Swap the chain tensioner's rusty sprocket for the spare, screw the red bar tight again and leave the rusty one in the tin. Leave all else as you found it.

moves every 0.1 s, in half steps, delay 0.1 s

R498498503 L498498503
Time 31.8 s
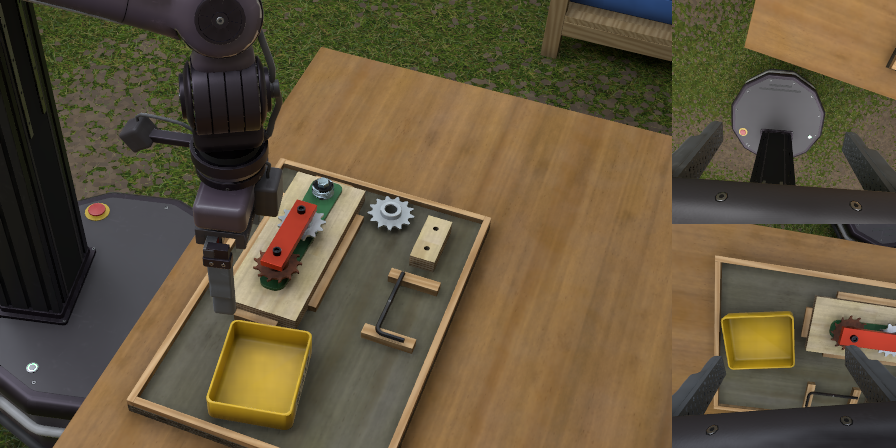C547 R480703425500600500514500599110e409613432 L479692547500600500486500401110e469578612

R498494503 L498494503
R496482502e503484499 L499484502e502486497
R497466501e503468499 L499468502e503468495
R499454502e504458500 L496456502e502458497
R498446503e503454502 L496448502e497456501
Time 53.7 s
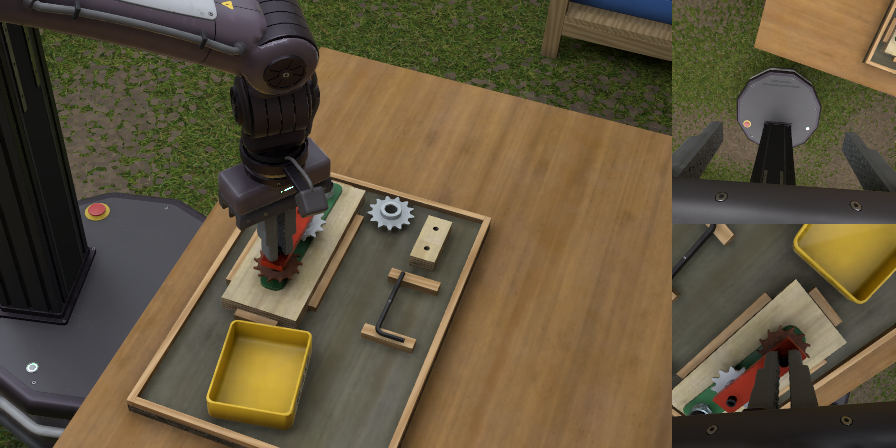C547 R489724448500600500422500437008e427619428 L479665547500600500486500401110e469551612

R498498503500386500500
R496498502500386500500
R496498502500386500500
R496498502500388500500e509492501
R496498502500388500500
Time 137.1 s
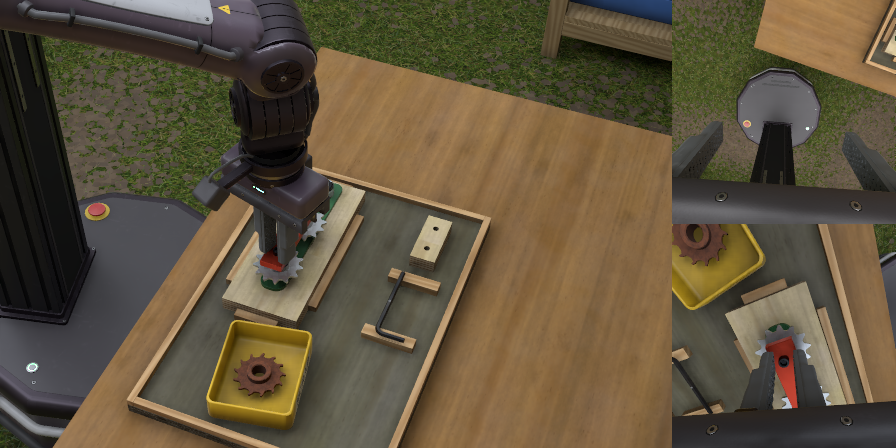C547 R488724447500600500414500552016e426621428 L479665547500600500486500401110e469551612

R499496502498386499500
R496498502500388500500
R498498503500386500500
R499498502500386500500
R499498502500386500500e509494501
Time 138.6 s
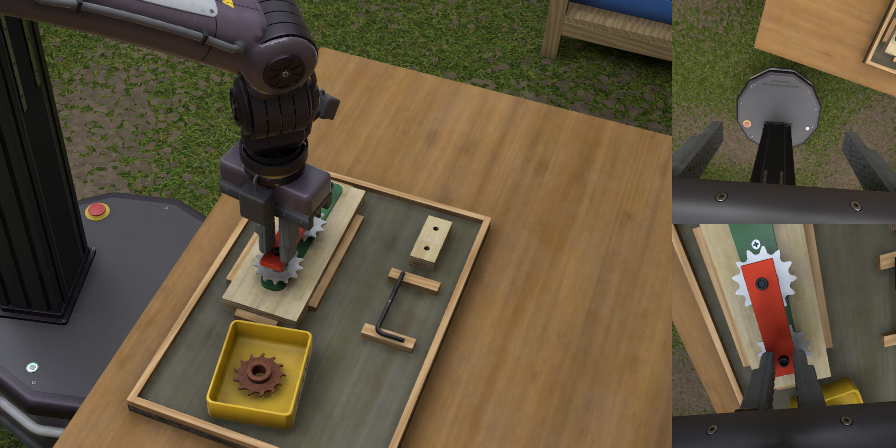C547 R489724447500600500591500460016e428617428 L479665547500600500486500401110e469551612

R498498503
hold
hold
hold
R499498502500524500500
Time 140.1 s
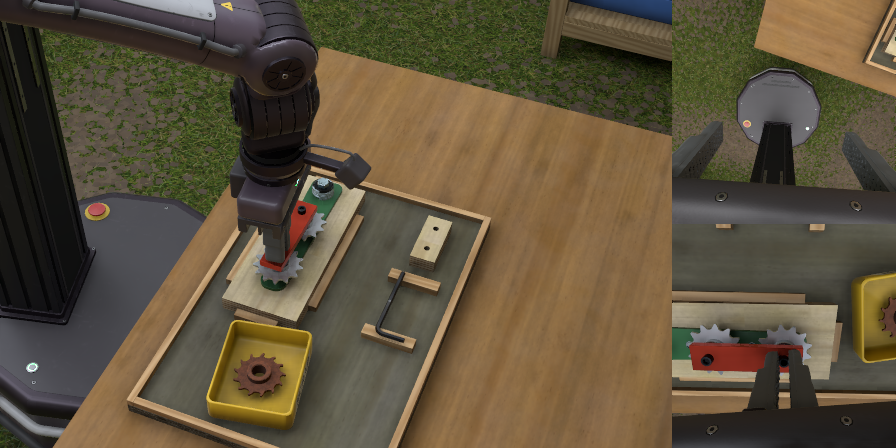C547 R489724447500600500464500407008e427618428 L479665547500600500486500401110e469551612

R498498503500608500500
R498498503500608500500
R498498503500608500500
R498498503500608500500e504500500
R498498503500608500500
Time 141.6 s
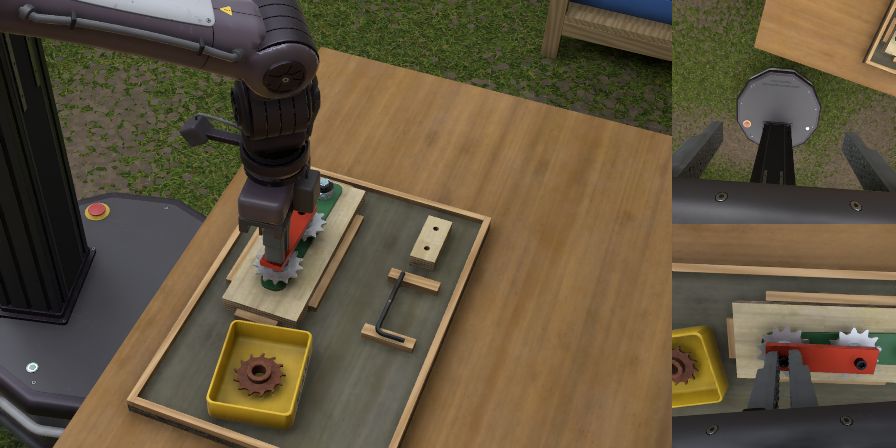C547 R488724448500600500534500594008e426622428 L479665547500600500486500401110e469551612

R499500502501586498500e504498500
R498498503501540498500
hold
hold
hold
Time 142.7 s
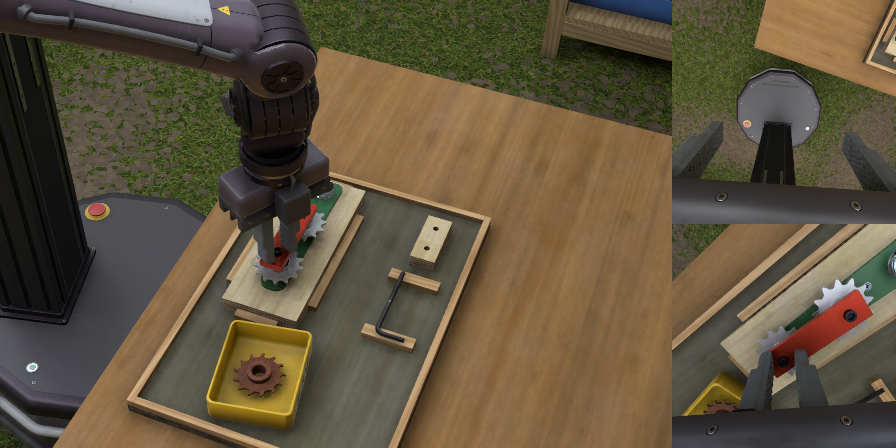C547 R489724448500600500580500560018e425622428 L479665547500600500486500401110e469552612

R501470510500446500500
R507474523500424500500
R511484535500412500500
R514492542499408502500
R516498546498406499500
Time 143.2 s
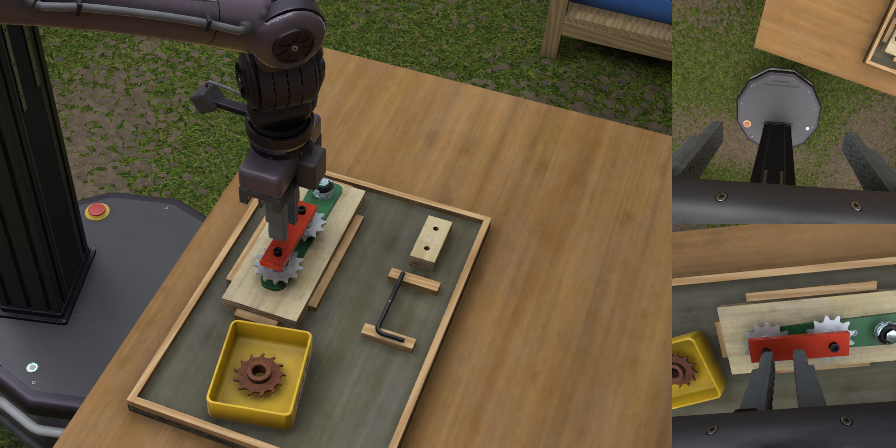C547 R491719453500600500528500596017e426621428 L479665547500600500486500401110e469552612

R516500546498406499500e537498509
R510504540500408500500
R509514531500412500500
R505522522500428500500
R503522511500450500500
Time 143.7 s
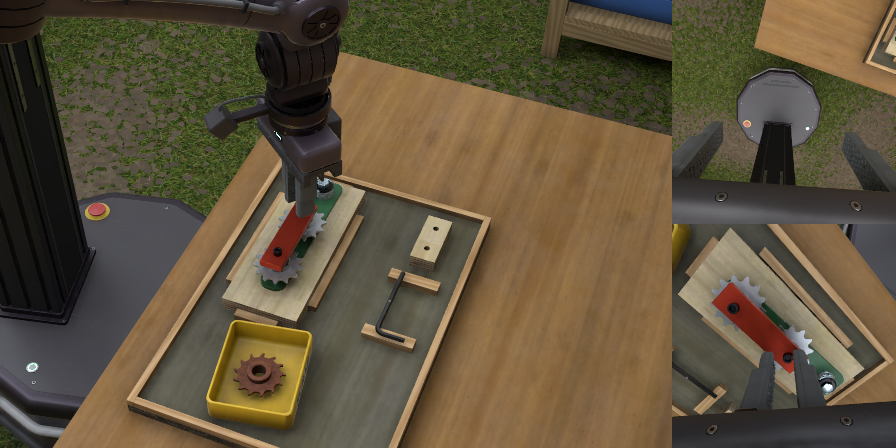C547 R495721463500600500445500584017e435621430 L479665547500600500486500401110e469551612

R498516503500472500483
hold
hold
R499498502
hold
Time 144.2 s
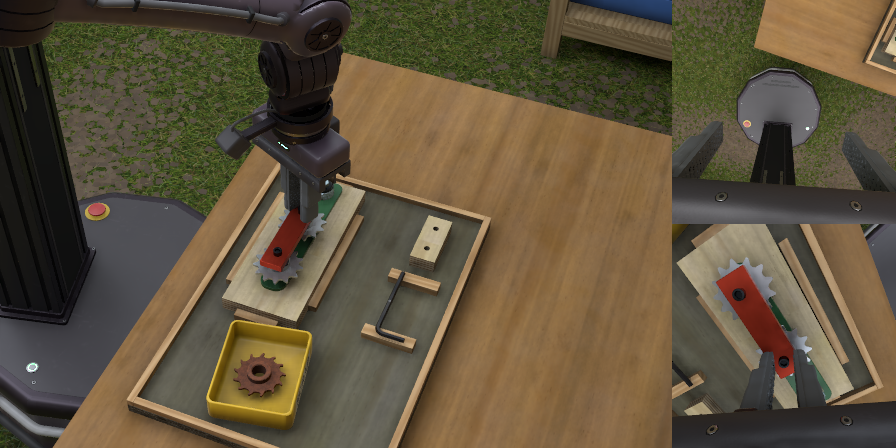C547 R495724464500600500431500572016e437623431 L479665547500600500486500401110e469551611

hold
hold
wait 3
R499498502500544500500
R499498502500588500500
R499498502500602500500e503504502
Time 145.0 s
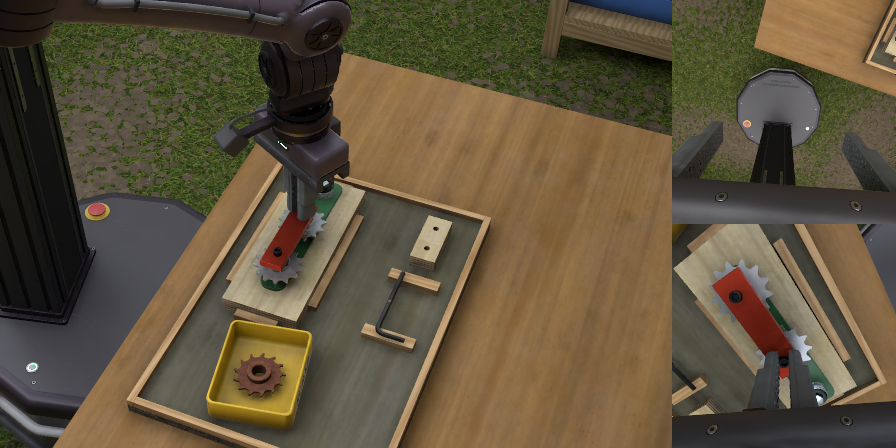C547 R495724464500600500442500581008e437623431 L479665547500600500486500401110e469551611

R499498502500604500500
R499498502498606499500
R499498502498606499500
R499498502500606500500e502506501
R499498502500598500500
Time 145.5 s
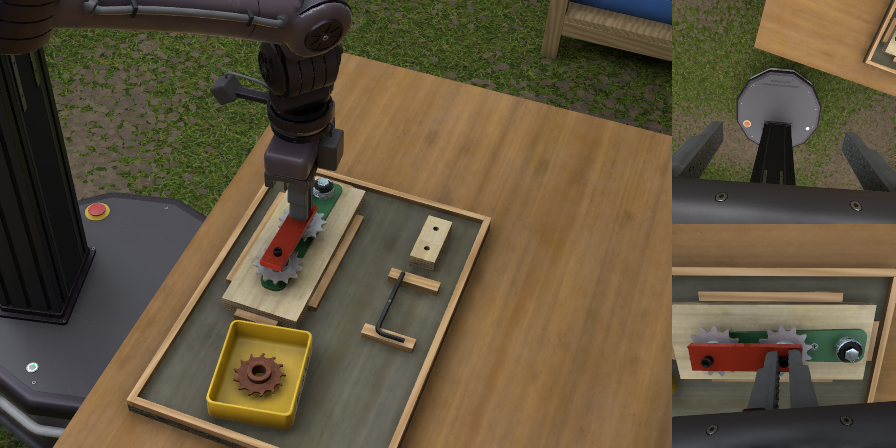C547 R495724464500600500537500593008e436625431 L479665547500600500486500401110e469551611

R499498502500560500500
R496498502500522500500
hold
hold
hold
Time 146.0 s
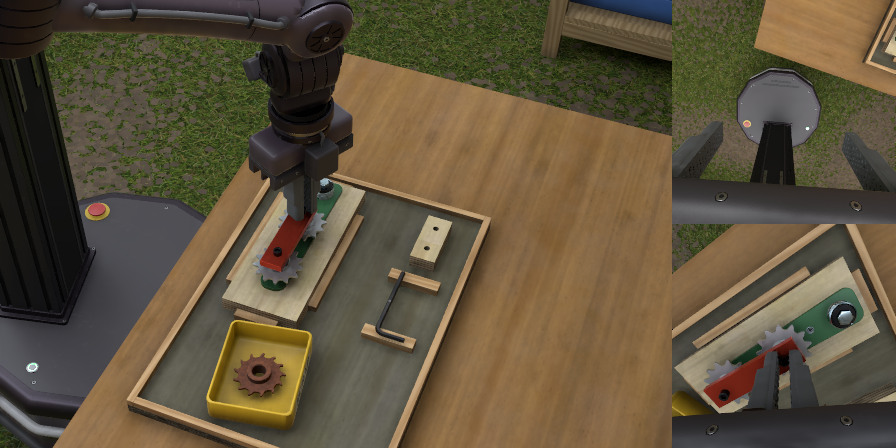C547 R495724464500600500575500566009e436626431 L479665547500600500486500401110e469551612

hold
R498498503500500500510
R498498503500500500508
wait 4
R500490500500488500500
R500474500499466497500
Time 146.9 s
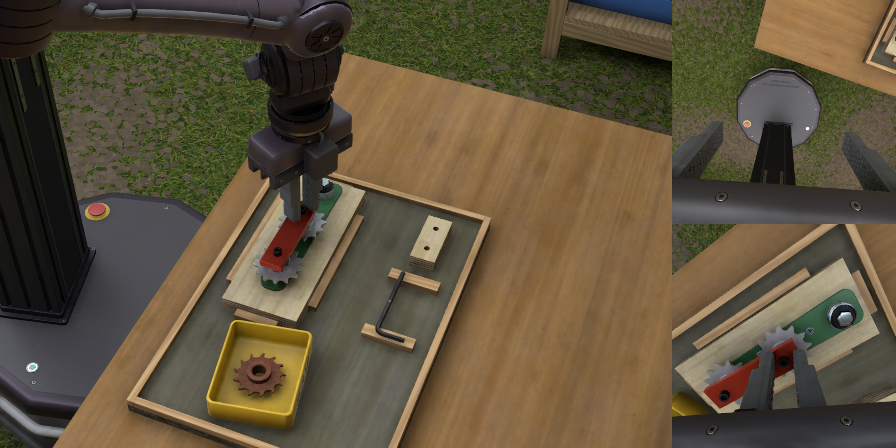C547 R495724464500600500575500566017e436626431 L479665547500600500486500401110e469551612

R507464493497440493500
R518468478492418490500e488478493
R527480468486404484495
R534490460481400481500
R537498460477400481500
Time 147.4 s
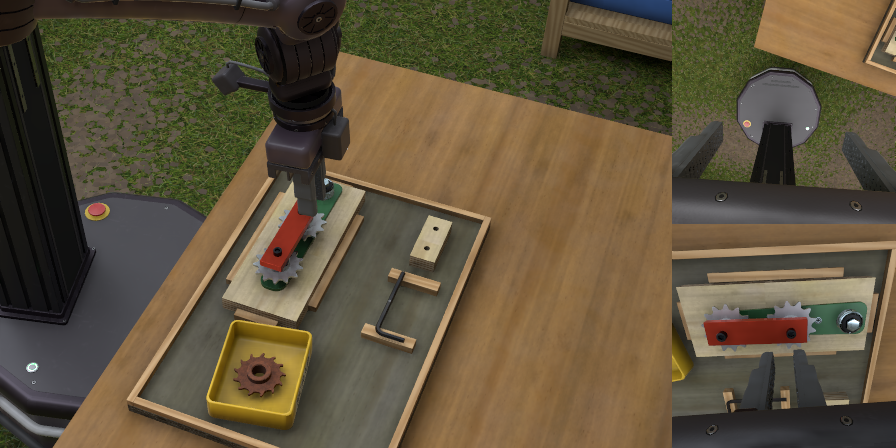C547 R499717459509600496523501597017e432622429 L479665547500600500486500401110e469552612

R538502458471402482500
R538502458466404483500
R538504458462404485500
R541514457459408486500e491498499
R542530460458418488500e506500502
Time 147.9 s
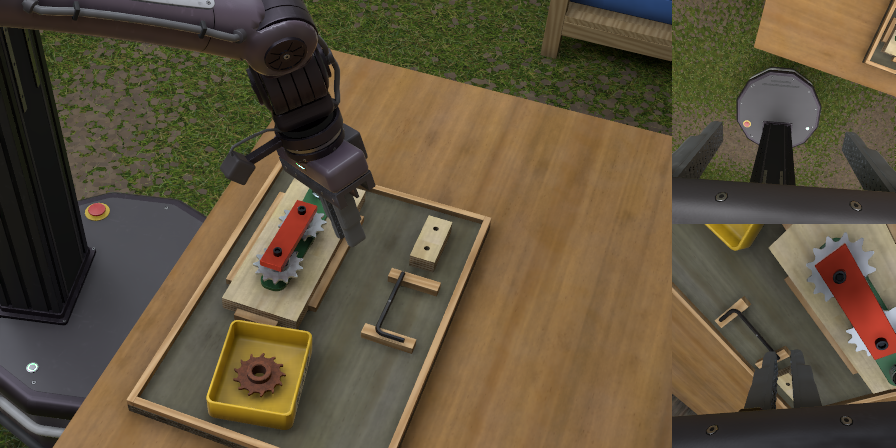C547 R510718447532594488438531572012e425621428 L479665547500600500486500401110e469552612

R534538469468440491500e516512505
R520540487483470497500e520518506
R507528497e518510505
R501510503e511502502
Re504500500
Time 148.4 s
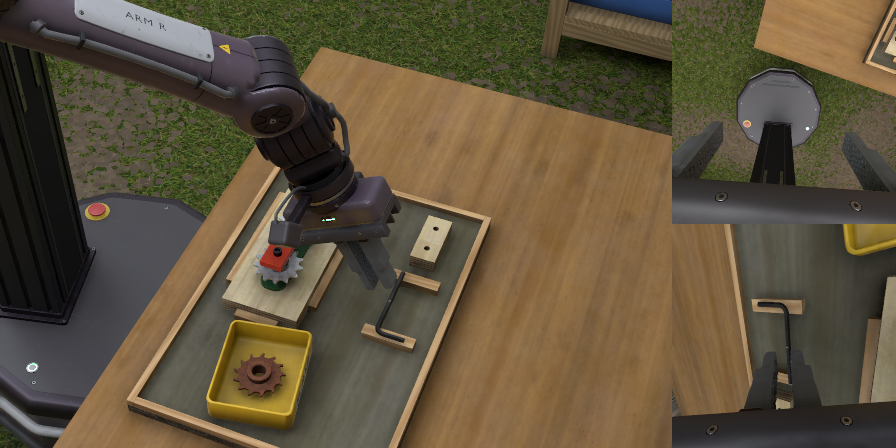C547 R518728440544588484417547530012e428623429 L479665547500600500486500401110e469551612

hold
hold
R502512501500502500500
R506526499500504500500
R507528500500504500500
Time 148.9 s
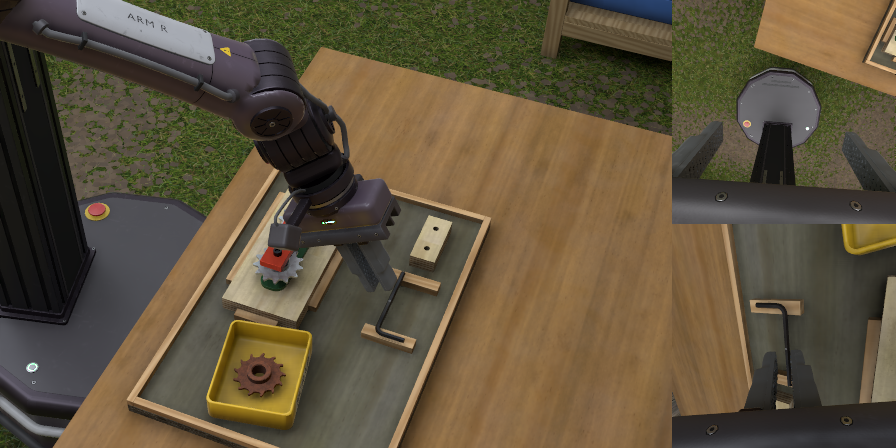C547 R518729440544588484417547530012e429623429 L479665547500600500486500401110e469552612

R510522499
R506516499
R503508499
R502502501
hold
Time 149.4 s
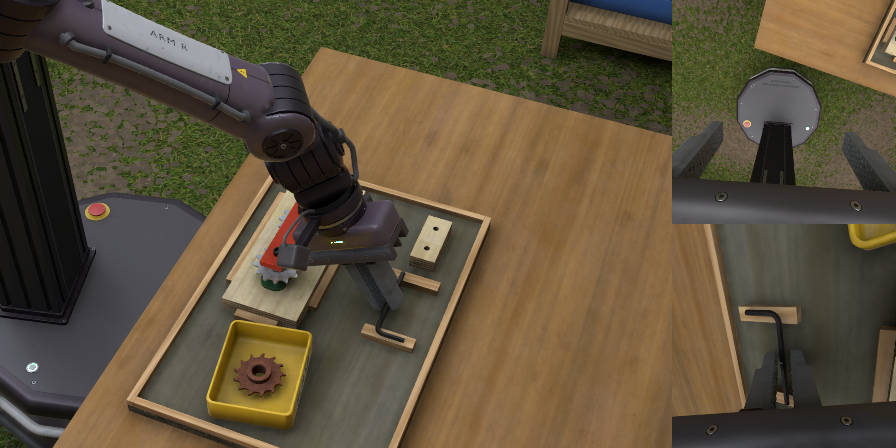C547 R520735439544588483418547532012e433626430 L479665547500600500486500401110e469552612

hold
R499496502500500500488
hold
hold
hold
hold
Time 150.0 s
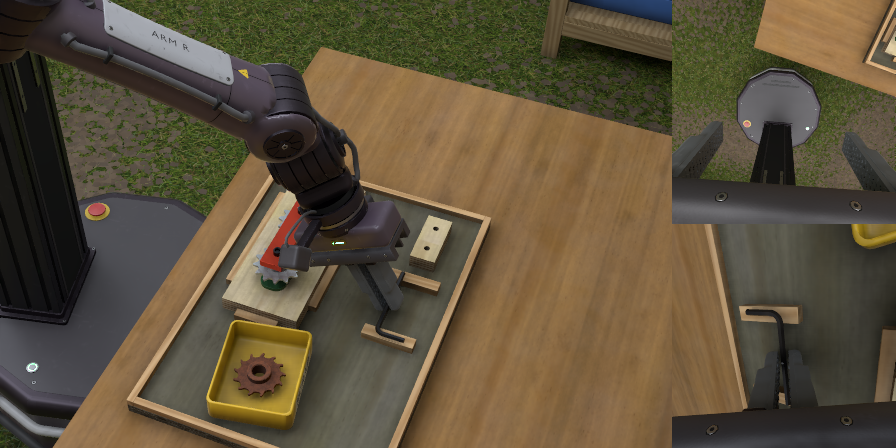C547 R521735439544588483418547532005e434626430 L479665547500600500486500401110e469552612

hold
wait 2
R498474503503502499500
R495450508510508499500
R487434518536524499500
R479430529564540500500
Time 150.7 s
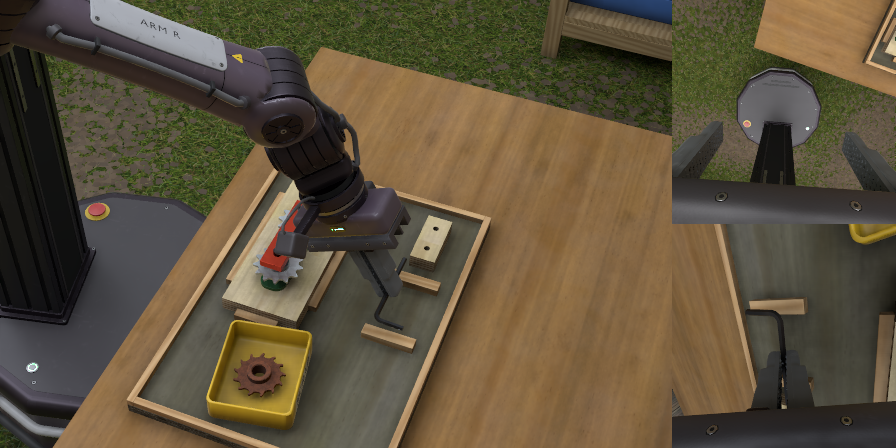C547 R520729440543589488420545539004e431624429 L479665547500600500486500401110e469552612

R476430534576548503500
R476438534577550509500
R478448536578548516500
R478458536579546521500
R478468536577546527500
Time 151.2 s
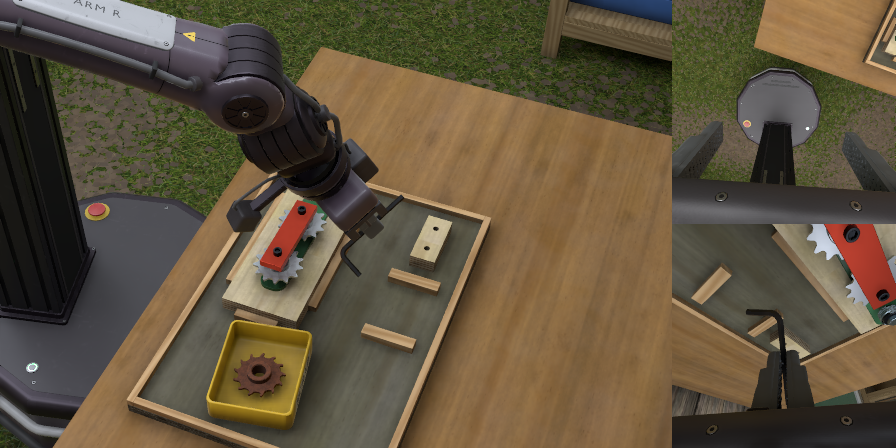C547 R514712449541585532449492586004e418620427 L479665547500600500486500401110e469552612

R476476534575544531500
R476482534575540535500
R474492533573534541500
R475502532571530545500
R478512527563524542500e532524506
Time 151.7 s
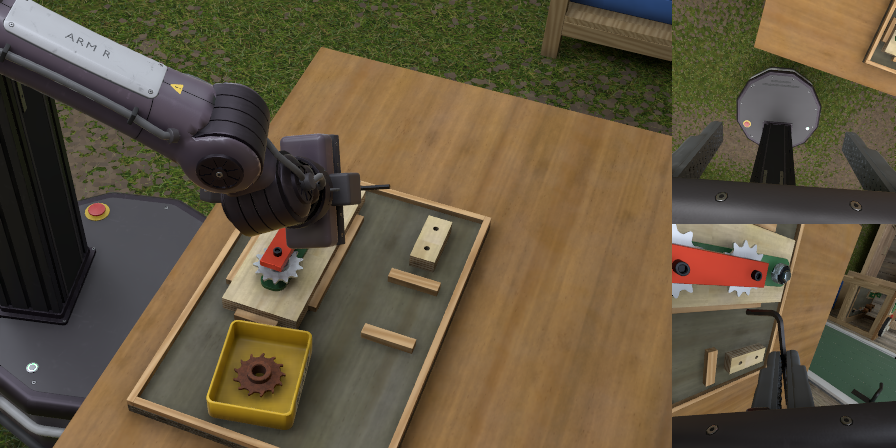C547 R508708457535561571497424565004e417622427 L479665547500600500486500401110e469552612

R487522518540514527500
R495526508516506512500
R494518506
hold
hold
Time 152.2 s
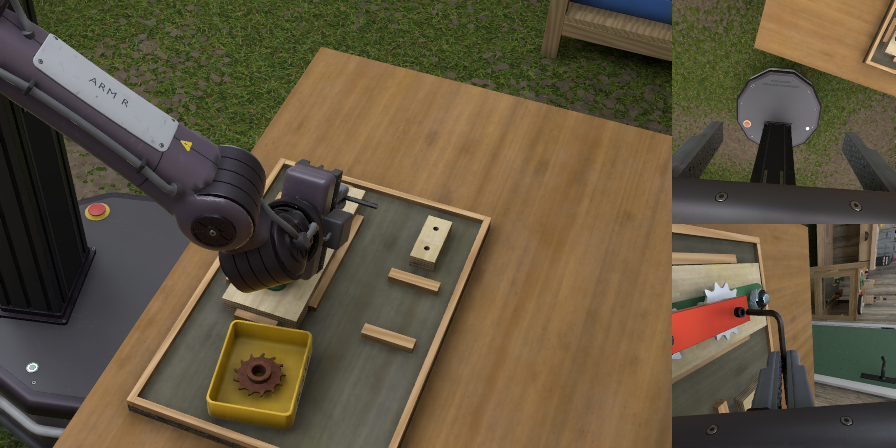C547 R505713460533547582518412543004e422627428 L479665547500600500486500401110e469551612

hold
R501502503
R501508503
R501510503
R499510502501502498500
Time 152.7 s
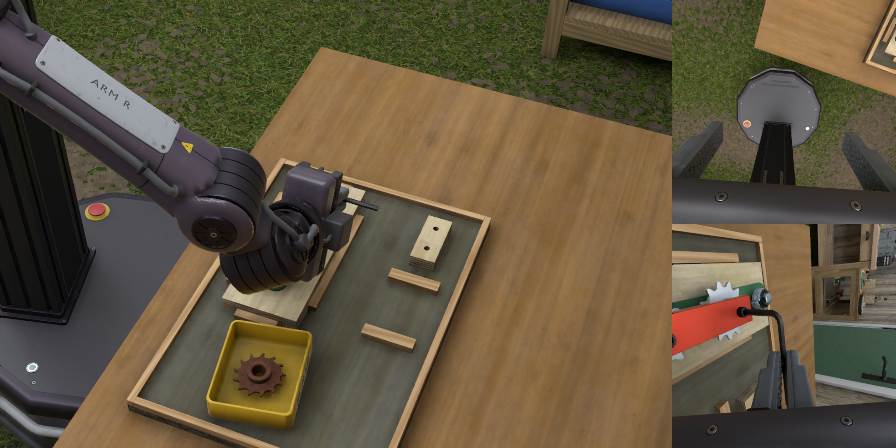C547 R506715460533547582518412544004e423627428 L479665547500600500486500401110e469551612

R495506497500516500500
R494502491498528499500
R494498494498520499500
hold
R499498502500500500500
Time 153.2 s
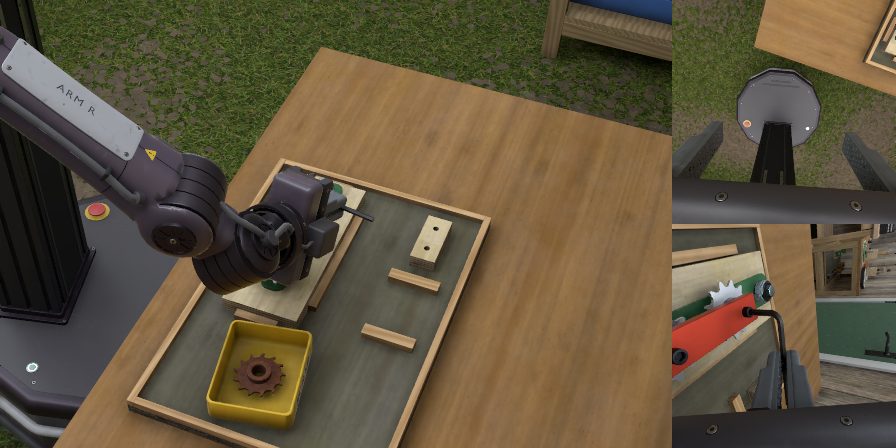C547 R505716459544547576523412541004e417627428 L479665547500600500486500401110e469551612

hold
hold
R495498497500516500500
R493498493500530500500
R491498492500534500500
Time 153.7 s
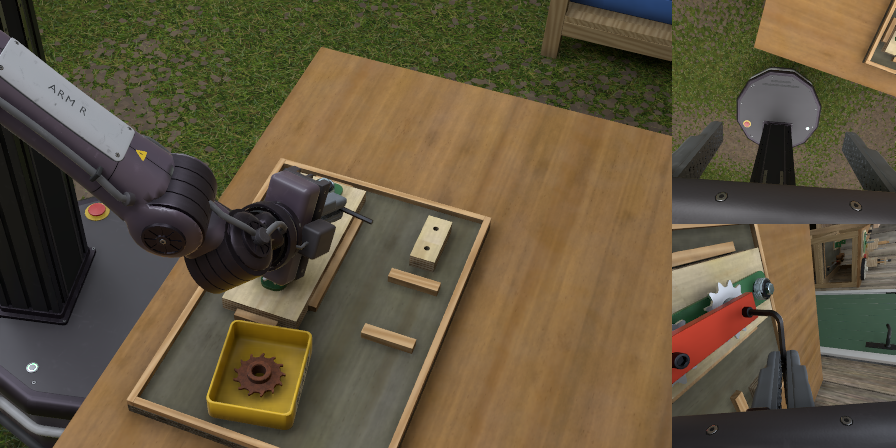C547 R505716458550547573526411539004e415626427 L479665547500600500486500401110e469551612

R489498491500532500500
R489498491499532502500
R488498493499530502500
R492498495502520501500
R494498498502508501500
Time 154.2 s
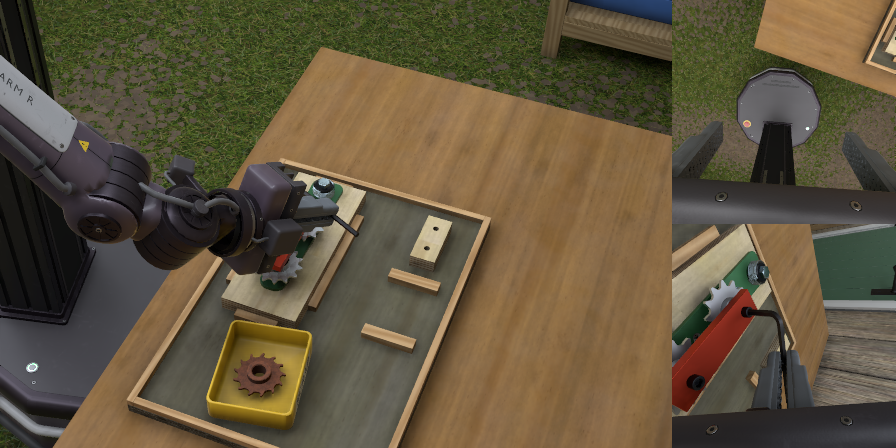C547 R503716456569547555536412530004e407621427 L479665547500600500486500401110e469551612

hold
hold
R501498506500488500500
R503498507500476500500
R501494506500482500500
R500490504
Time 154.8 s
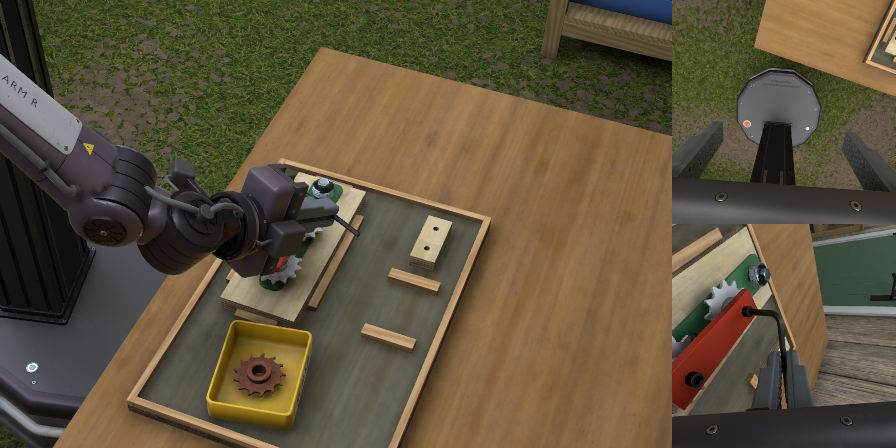C547 R503716456564547561534412532004e408622427 L479665547500600500486500401110e469551612

R498484503
R496482500500498500500
R492480483499490502500
R487480464497478501500
R481488448500470500500
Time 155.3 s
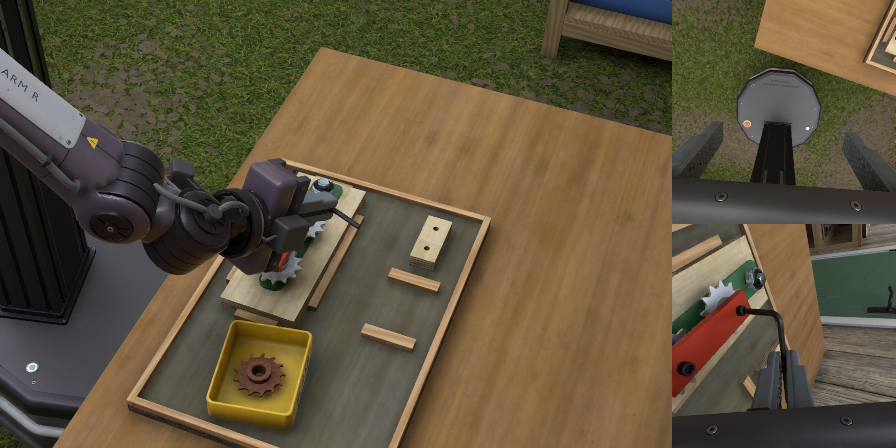C547 R502712455560547564532412535004e407620427 L479665547500600500486500401110e469551612

R479498444502466501500
R485506460501476498500
R492512483501488498500
R493508496
R496500502
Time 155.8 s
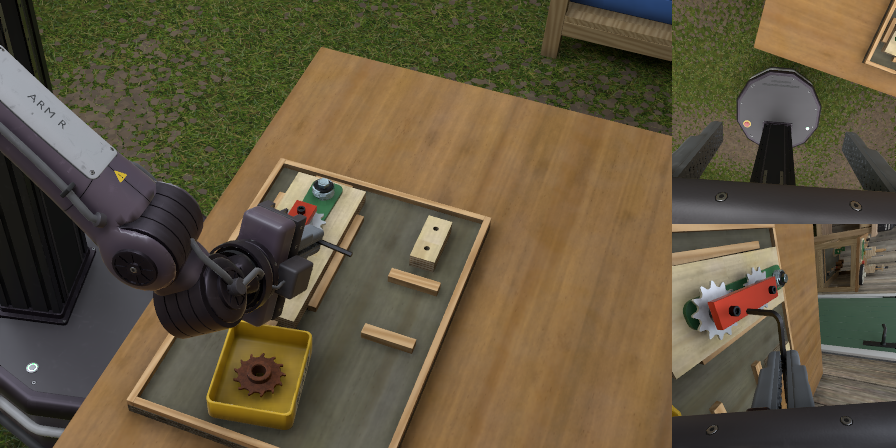C547 R499713443544546577523411540004e414625427 L479665547500600500486500401110e469551612

hold
hold
R499504502
R499510502
R501510503
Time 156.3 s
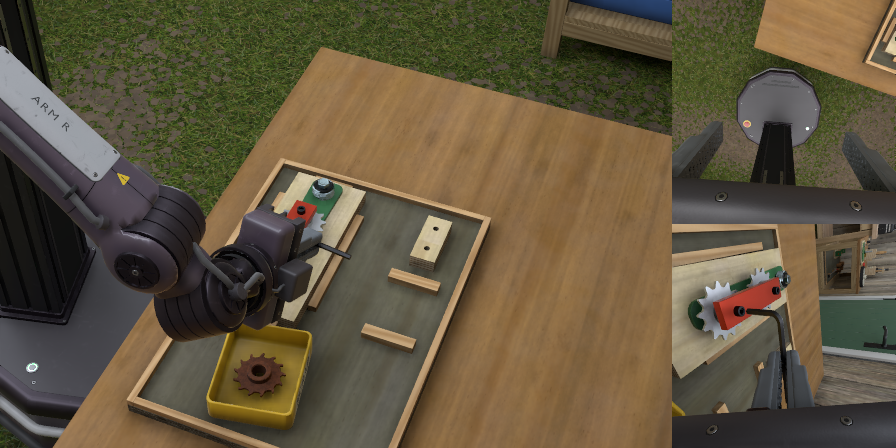C547 R498714443544547577523412541004e415626427 L479665547500600500486500401110e469551612

R499510502500502500500
R495506497499514502500
R493502493497526501500
R492500495498520499500
hold
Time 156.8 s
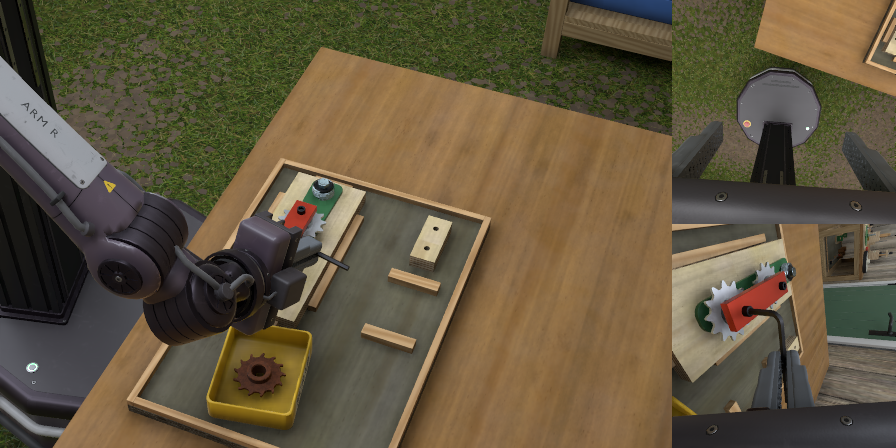C547 R498716442551547572527412538004e411625427 L479665547500600500486500401110e469551612

hold
hold
R495498497498514499500
R491498492498530499500
R489498491498534499500
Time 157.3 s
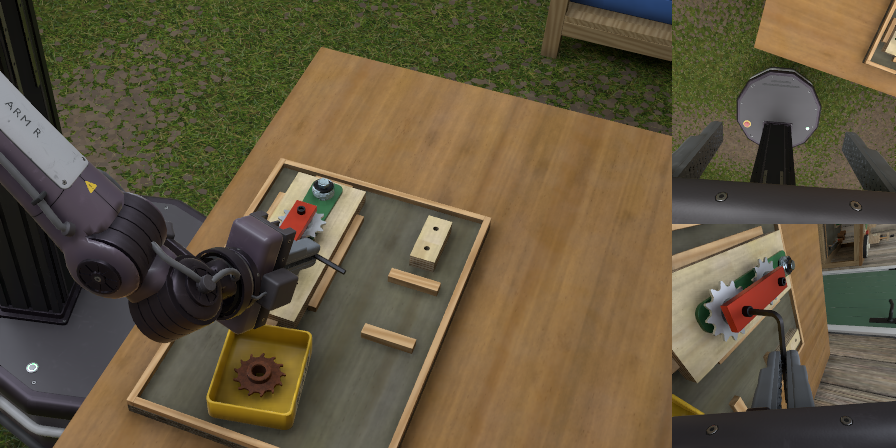C547 R498716441556547568530412536004e409624427 L479665547500600500486500401110e469551612

R486498491499532502500
R486500491501532503500
R488500493502530501500
R490498496500520500500
hold
